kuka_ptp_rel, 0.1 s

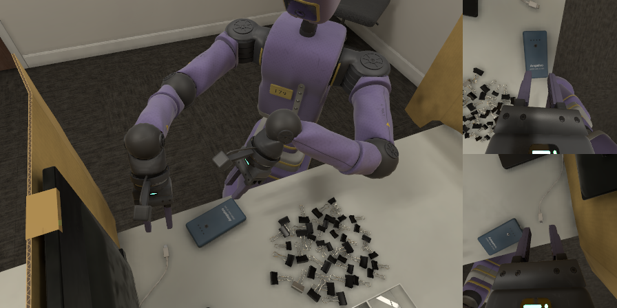R joints 93 22 -51 52 -116 83 -14, 582 -133 113, 40 25 -88, 58 -81 4, 30. L joints 93 21 -64 99 -111 88 -151, 451 -25 129, 37 -34 -87, -68 -74 0, 26. Torso joints 186. Camera 753 74 668, -57 -21 -80, -39 92 4

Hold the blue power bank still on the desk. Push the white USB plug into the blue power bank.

R: PTP_REL {A1 -0.45, A2 0.07, A3 -0.18, A4 0.34, A5 -0.04, A6 -0.41, A7 0.20}
L: PTP_REL {A1 -0.39, A2 0.22, A3 -0.25, A4 0.10, A5 -0.30, A6 -0.43, A7 -0.12}
